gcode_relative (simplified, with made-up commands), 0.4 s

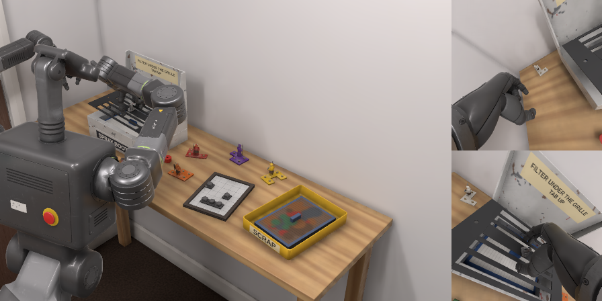R 588 127 132, 3 5 -100, 96 -29 1, 53, tips 16 12 124, 24 80 126, 7 81 126, -10 43 56, -22 41 51. L 625 406 154, 0 0 -100, -99 12 0, 23, tips 15 -21 124, 15 -73 125, 6 -43 74, -10 -40 66, -22 -39 60. Base. Camera -887 -891 1087, 77 34 -54, 41 -91 1

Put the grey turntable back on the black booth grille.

T1 G91 G1 X4.6 Y3.2 Z-2.1 A0.0 B0.0 C0.0 S38.2
T2 G91 G1 X0.0 Y0.0 Z0.0 A0.0 B0.0 C0.0 S22.4
